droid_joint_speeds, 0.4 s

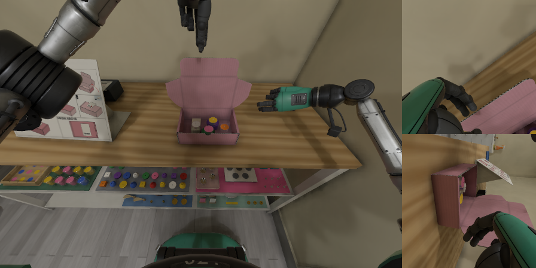R joints 26 48 -3 103 94 -67 -105, 562 -258 125, 76 18 -62, -20 98 4, 42, tips 15 18 124, 23 75 125, 6 75 126, -10 40 66, -21 39 60. L joints 101 12 -58 79 51 -102 52, 581 0 325, 3 0 -100, -100 1 -3, 26, tips 15 -27 125, 24 -68 126, 6 -67 126, -10 -40 66, -22 -39 60. Torso joints 241. Base. Head 0 41. Camera 139 0 440, 66 0 -75, 0 -100 0

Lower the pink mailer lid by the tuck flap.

[0.01, 0.00, 0.00, -0.01, 0.00, 0.00, 0.00, 0.56, 0.000, 0.000, 0.000, 0.000, 0.000, 0.000, 0.000, 0.000, 0.000, 0.000, 0.000, 0.000, 0.000, 0.000, 0.000, 0.07, -0.02, -0.13, -0.20, 0.07, 0.18, -0.07, 0.73, 0.000, 0.000, 0.000, 0.000, 0.000, 0.000, 0.000, 0.000, 0.000, 0.000, 0.000, 0.000, 0.000, 0.000, 0.000, 0.000, 0.000, 0.000, 0.000, 0.00, 0.00]
